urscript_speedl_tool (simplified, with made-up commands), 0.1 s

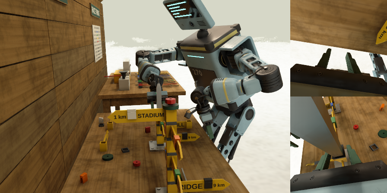R 57 413 1355, 4 69 -72, -100 1 -4, 47. L 302 498 1232, 27 96 0, 2 0 100, 44. Base. Camera 610, -1 23 97, 100 4 0

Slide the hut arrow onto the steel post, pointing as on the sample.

right: speedl(in_tool([-0.002, 0.004, -0.061, 0.00, 0.00, 0.00]), a=5)
right: rq_move(146)
left: speedl(in_tool([0.000, 0.000, 0.000, 0.00, 0.00, 0.00]), a=5)
left: rq_move(153)
set_base([0.000, 0.000, 0.00])
